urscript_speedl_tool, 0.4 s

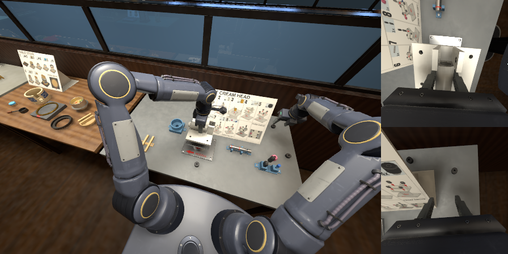R 522 571 468, 8 95 31, 97 0 -25, 52. L 58 536 408, 0 100 0, -28 0 -96, 40. Base. Camera 743, 0 79 61, 100 0 0

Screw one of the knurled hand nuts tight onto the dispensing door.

speedl(in_tool([0.141, 0.109, 0.163, 0.01, 0.18, 0.00]), a=5) # right
rq_move(135) # right
speedl(in_tool([0.000, 0.000, 0.000, 0.00, 0.00, 0.00]), a=5) # left
rq_move(188) # left
set_base([0.000, 0.000, 0.000])
